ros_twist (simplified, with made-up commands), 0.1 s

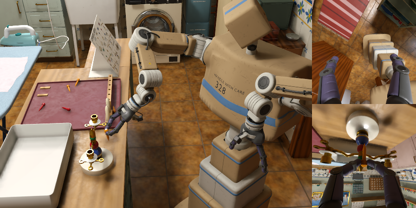R 550 -271 990, 68 -28 -68, 37 93 0, 11, tips 0 -14 145, 0 14 146. L 261 229 1040, 0 0 -100, 0 -100 0, 126, tips 0 75 146, 0 -74 147. Base. Camera 1038 713 1894, -49 -65 -58, -79 61 -1

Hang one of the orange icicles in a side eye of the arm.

right_twist: {linear: {x: 0.188, y: 0.181, z: 0.086}, angular: {x: -0.02, y: -0.13, z: -0.15}}
right_gripper: {position: 0.000}
right_thumb: {thumb_x: 0.000, thumb_y: 0.000, thumb_z: 0.000}
right_index: {index_x: 0.000, index_y: 0.000, index_z: 0.000}
left_twist: {linear: {x: -0.002, y: 0.004, z: 0.000}, angular: {x: 0.00, y: 0.00, z: 0.00}}
left_gripper: {position: 0.126}
left_thumb: {thumb_x: 0.000, thumb_y: 0.000, thumb_z: 0.000}
left_index: {index_x: 0.000, index_y: 0.000, index_z: 0.000}
cmd_vel: {linear: {x: 0.000, y: 0.000}, angular: {z: 0.00}}
